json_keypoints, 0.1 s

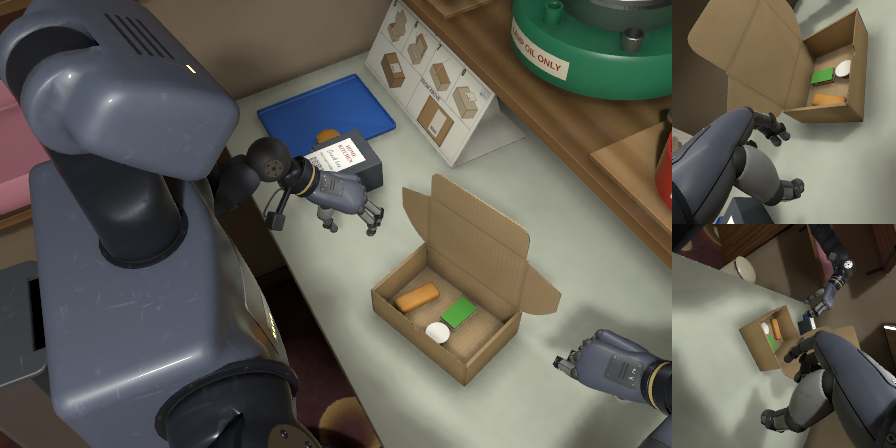R 523 -130 178, 24 36 -90, -66 74 12, 47, tips 15 5 124, 15 89 125, 6 44 74, -10 41 66, -22 39 60. L 328 303 123, 14 10 -99, -88 47 -7, 53, tips 15 -13 124, 23 -81 125, 6 -81 126, -10 -40 66, -21 -39 59. Base. Camera 124 -419 1064, 15 61 -78, 93 -35 -10
{"right": {"points": [493.7, -173.5, 285.5, 544.8, -154.7, 173.4, 500.7, -105.1, 181.6], "thumb": [15.4, 4.5, 124.2], "index": [14.9, 89.2, 125.1], "middle": [6.1, 43.6, 74.1], "ring": [-10.1, 40.5, 65.8], "little": [-21.7, 39.1, 59.8]}, "left": {"points": [311.8, 291.0, 241.7, 296.3, 320.1, 120.7, 360.3, 285.5, 126.1], "thumb": [15.2, -12.8, 124.4], "index": [23.3, -80.6, 125.3], "middle": [6.1, -80.8, 125.6], "ring": [-9.6, -40.3, 66.0], "little": [-21.1, -39.3, 59.4]}, "base": [0.0, 0.0, 0.000]}

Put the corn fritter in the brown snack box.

{"right": {"points": [494.1, -173.0, 285.4, 545.0, -154.1, 173.3, 501.3, -104.9, 181.4], "thumb": [15.4, 4.7, 124.2], "index": [15.6, 89.0, 125.1], "middle": [6.1, 43.7, 74.2], "ring": [-10.2, 40.5, 65.3], "little": [-21.3, 39.2, 59.5]}, "left": {"points": [318.2, 335.2, 239.8, 297.7, 358.0, 118.1, 366.7, 334.0, 124.1], "thumb": [15.4, -12.5, 124.4], "index": [23.3, -80.8, 125.3], "middle": [6.0, -80.9, 125.6], "ring": [-9.7, -40.3, 65.7], "little": [-20.9, -39.2, 59.3]}, "base": [0.1, 0.0, 0.000]}
